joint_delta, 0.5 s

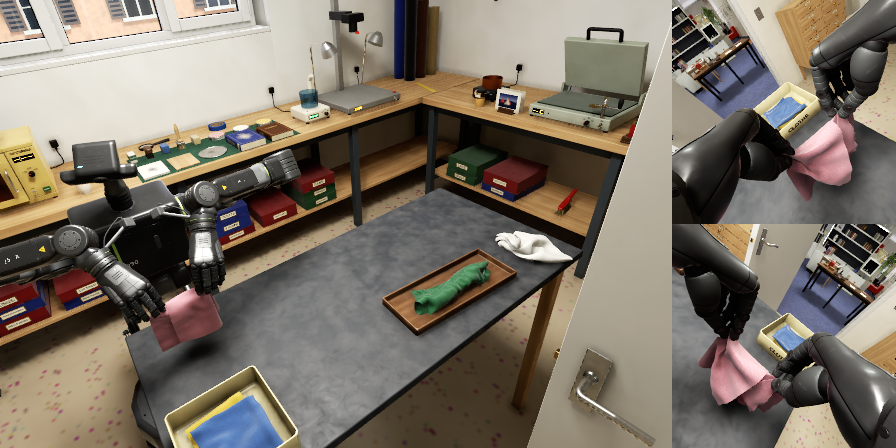R joints 134 39 -96 115 85 -64 69, 482 -42 193, 7 21 -98, 95 28 13, 0, tips 19 40 124, 23 56 127, 4 52 125, -13 47 122, -27 49 110. L joints 131 43 -92 115 86 -66 65, 483 67 193, 6 -21 -98, -95 29 -12, 0, tips 12 -43 124, 21 -52 126, 2 -53 127, -12 -47 122, -28 -49 109. Torso joints 179. Base. Camera 1295 -64 823, -70 46 -54, 59 80 -8

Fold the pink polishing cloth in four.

R500499501499506498500500t501533483i496477490m500490495l500500500 L500500501502501498502500t504484494i499513495m502509496r500500500l500500500 B500500500
